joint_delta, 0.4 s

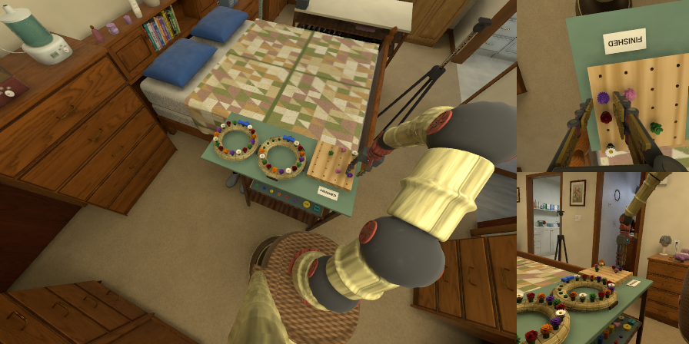R joints 18 22 31 91 1 36 -5, 569 -178 897, 0 1 -100, 23 97 1, 42. Torso joints 246. Base. Camera 39 205 1718, 43 12 -89, 26 -97 0

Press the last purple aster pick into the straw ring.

R499503503499496494504500 B500500500
